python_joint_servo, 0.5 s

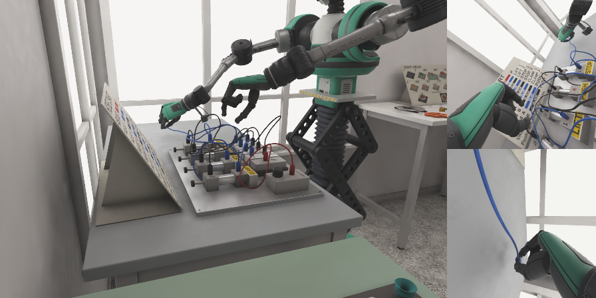R joints 81 17 -117 56 -153 52 -131, 683 -201 44, 28 -65 -70, 94 35 5, 0, tips 14 35 124, 17 58 127, 6 43 68, -10 40 61, -21 40 55. L joints -50 108 30 97 -23 12 104, 561 344 195, 41 -8 -91, -71 60 -37, 14, tips 15 -26 124, 15 -68 125, 7 -43 74, -10 -40 66, -22 -39 60. Torso joints 350. Base. Camera 824 1114 365, -28 -91 -31, -95 30 0
right.servo_j([1.410, 0.292, -2.047, 0.986, -2.678, 0.905, -2.278])
right.gripper.move(0.000)
right.move_thumb(0.014, 0.035, 0.124)
right.move_index(0.017, 0.058, 0.127)
right.move_middle(0.006, 0.043, 0.068)
right.move_ring(-0.010, 0.040, 0.061)
right.move_little(-0.021, 0.040, 0.055)
left.servo_j([-0.877, 1.882, 0.528, 1.695, -0.401, 0.208, 1.808])
left.gripper.move(0.014)
left.move_thumb(0.015, -0.026, 0.124)
left.move_index(0.015, -0.068, 0.125)
left.move_middle(0.007, -0.043, 0.074)
left.move_ring(-0.010, -0.040, 0.066)
left.move_little(-0.022, -0.039, 0.060)
torso.move(0.350)
base.move(0.000, 0.000, 0.000)

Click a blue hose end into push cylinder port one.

right.servo_j([1.546, 0.465, -1.834, 1.336, -2.398, 0.931, -2.193])
right.move_thumb(0.017, 0.053, 0.117)
right.move_index(0.020, 0.037, 0.118)
right.move_middle(0.006, 0.044, 0.063)
right.move_ring(-0.010, 0.042, 0.057)
right.move_little(-0.021, 0.041, 0.051)
left.servo_j([-0.880, 1.882, 0.529, 1.694, -0.400, 0.208, 1.806])
left.move_index(0.015, -0.068, 0.126)
left.move_little(-0.021, -0.039, 0.060)
